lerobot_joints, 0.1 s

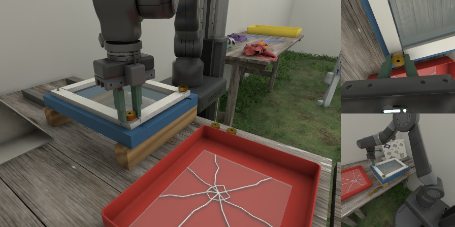R joints -25 44 67 0 69 127, 614 185 119, 0 0 -100, -98 22 0, 27. Torso joints 413. Base. Camera 904 496 336, -73 -51 -46, -58 82 1
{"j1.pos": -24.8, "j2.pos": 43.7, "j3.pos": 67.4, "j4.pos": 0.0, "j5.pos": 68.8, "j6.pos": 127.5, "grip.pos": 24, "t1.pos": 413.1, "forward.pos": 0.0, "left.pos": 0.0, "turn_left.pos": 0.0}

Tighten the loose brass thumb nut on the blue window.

{"j1.pos": -24.9, "j2.pos": 43.7, "j3.pos": 67.3, "j4.pos": 0.0, "j5.pos": 68.9, "j6.pos": 156.6, "grip.pos": 0, "t1.pos": 413.1, "forward.pos": 0.0, "left.pos": 0.1, "turn_left.pos": 0.0}
